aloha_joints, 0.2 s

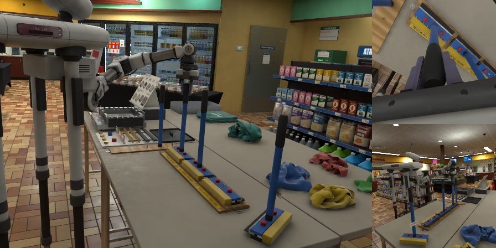R joints -30 110 76 85 71 106 -87, 749 -137 371, -1 1 -100, 46 -89 -1, 29. Torso joints 679. Base. Camera -420 -1160 583, 73 64 -24, 66 -74 6
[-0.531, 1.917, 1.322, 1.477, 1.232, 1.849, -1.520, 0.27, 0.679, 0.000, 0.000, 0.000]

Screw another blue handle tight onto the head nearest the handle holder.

[-0.522, 1.882, 1.289, 1.479, 1.267, 1.881, -0.985, 0.20, 0.679, 0.000, 0.000, 0.000]
